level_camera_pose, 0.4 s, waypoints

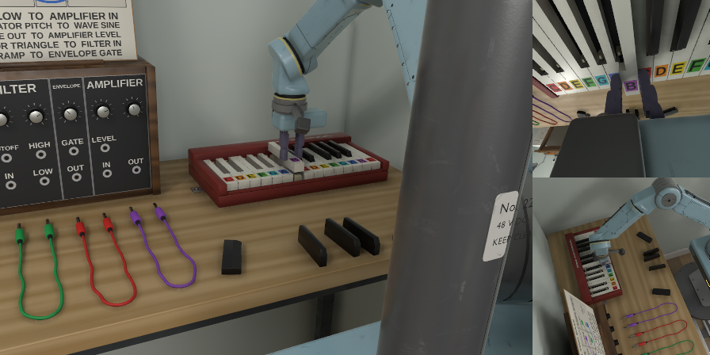R 53 339 981, -1 100 0, 90 1 43, 21. Camera 415, 1 37 93, 100 -4 0
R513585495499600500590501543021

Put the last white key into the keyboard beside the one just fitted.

R513588495499600500590501543000
